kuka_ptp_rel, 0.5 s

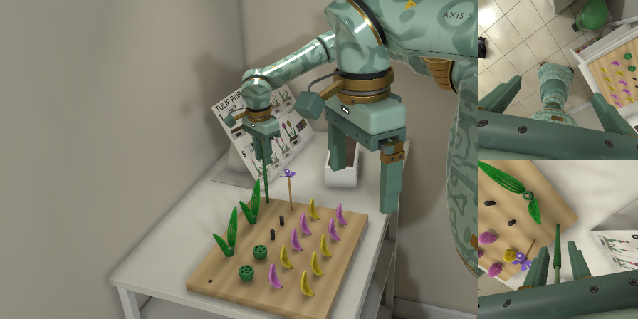R joints 61 89 -76 87 -114 86 -42, 341 -591 172, -1 0 -100, 25 -97 -1, 30. L joints 130 17 -107 83 162 -110 97, 446 64 471, 0 0 -100, 0 -100 0, 110. Torso joints 449. Base. Camera 756 550 817, -26 -85 -47, -94 34 -10

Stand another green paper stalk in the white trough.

R: PTP_REL {A1 0.05, A2 -0.14, A3 0.06, A4 0.16, A5 -0.71, A6 0.33, A7 0.31}
R: GRIP(0.0)
L: PTP_REL {A1 -0.02, A2 -0.03, A3 0.00, A4 -0.05, A5 0.01, A6 -0.01, A7 -0.01}
